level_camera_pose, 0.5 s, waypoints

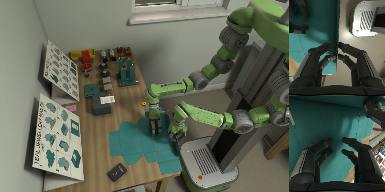R 104 1009 659, 10 82 -56, 16 -57 -80, 22, tips 18 -17 146, 18 21 147, -18 21 147, -18 -19 146. L 216 979 605, 0 100 0, 98 0 20, 0, tips 18 7 144, 18 -5 143, -18 -5 143, -18 7 144. Base. Camera 1893, 3 72 69, 100 -4 0
R526752415510582444516443420022t500500500i500500500m500500500r500500500 L554745401500600500598500520000t500500500i500500500m500500500r500500500 B500500500

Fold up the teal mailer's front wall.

R527745416511582444516443419055t501474502i500509500m500509500r500483501 L554745402500600500598500520000t500487493i500519489m500520488r500478487
